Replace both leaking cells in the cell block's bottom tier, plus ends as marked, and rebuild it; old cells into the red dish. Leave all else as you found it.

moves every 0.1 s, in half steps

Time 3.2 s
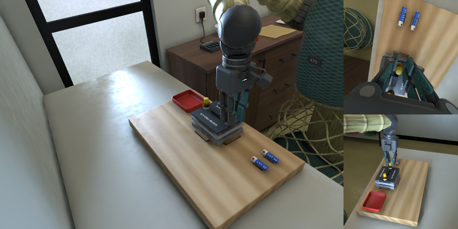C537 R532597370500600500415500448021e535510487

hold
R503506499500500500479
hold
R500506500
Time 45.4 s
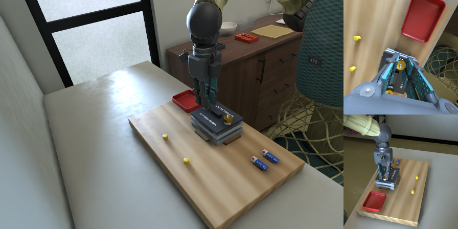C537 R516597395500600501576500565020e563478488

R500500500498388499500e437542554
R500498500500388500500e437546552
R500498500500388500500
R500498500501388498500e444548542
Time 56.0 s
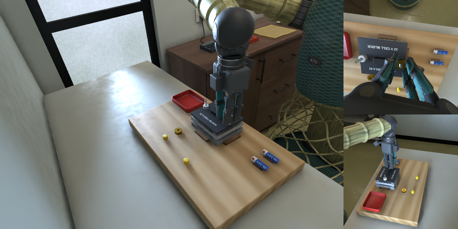C537 R530598373500600500546500411021e524529493

R500498500500410500500e489528500
R500498500500448500500
R500498500500482500500
hold
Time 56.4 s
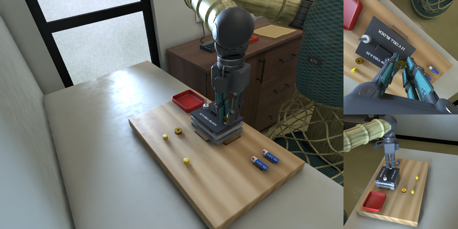C537 R530598373500600500579500438021e523533493

hold
R500496500500516500512
R500496500500536500500
R500496500500564500500e507482499
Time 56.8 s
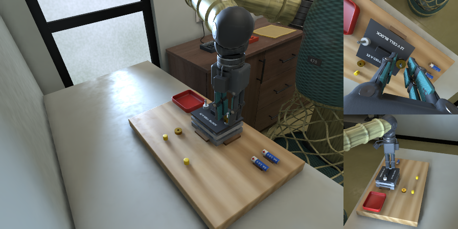C537 R530597373500600500570500429034e523531493

R502498501500590500500
R500500500500602500500e514468497
R503500499500606500500e514470497
R501500498500608500500
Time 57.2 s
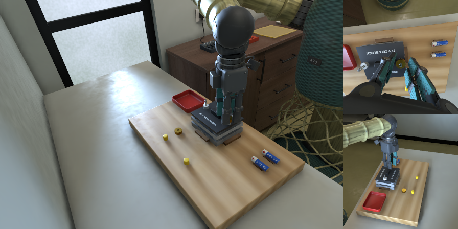C537 R530597373500600500505500400033e526525493

R500500500500608500500e517464496
R502498501500608500500
R502500501498608499500e521460496
R500498500498608499500
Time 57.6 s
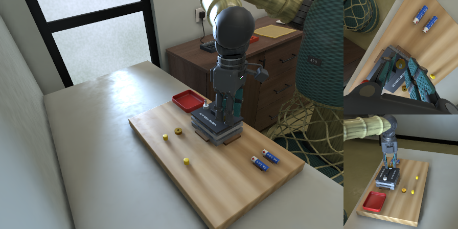C537 R530597373500600500431500428033e530517492

R500498500500608500500e525460491
R500498500500608500500
R500500500500608500500e529458486
R500498500500612500500
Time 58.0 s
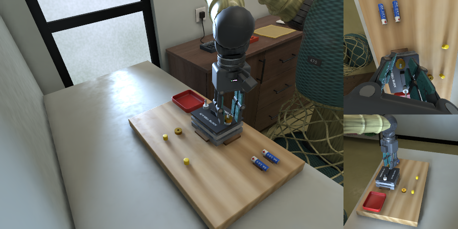C537 R530597373500600500400500501033e537507489

R500500500500614500500e537454483
R503500499500612500500
R500500500500614500500e543452479
R500498500500618500500
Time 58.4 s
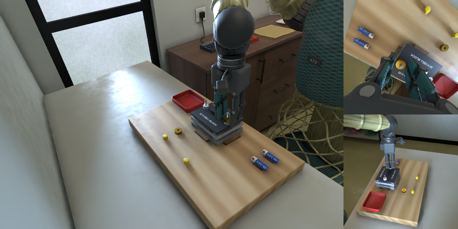C537 R530597373500600500435500576033e546497485

R500498500498618499500e552452474
R503500499500618500500
R502500501500618500500e562456465
R500498500500618500500
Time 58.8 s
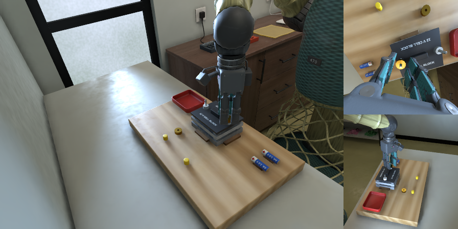C537 R530597373500600500519500598033e558486478

R500500500500618500500e566462460
R500500500500618500500
R500502500500618500500e571470453
R502500501500616500500
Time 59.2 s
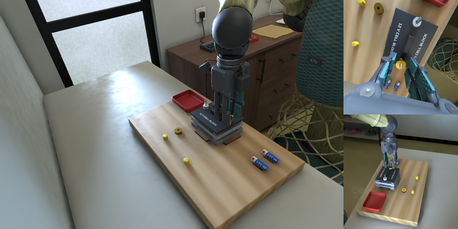C537 R529597374500600500588500547033e573479468

R502500501500584500500e552484463
R500500500500534500500
hold
R498500499500500500500
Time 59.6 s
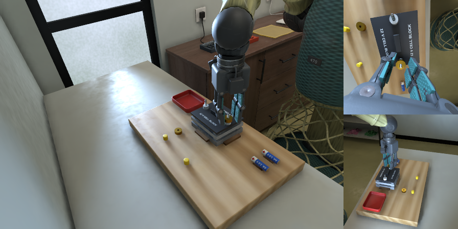C537 R529597374501600500599499511033e579477464

R503498499
R503500499502500501467
hold
hold
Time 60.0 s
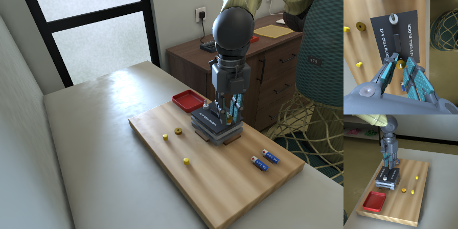C537 R529597373500600500599500511022e580477463

hold
R500500500500498500500
R500500500500466500500
R500498500500420500500e447514539
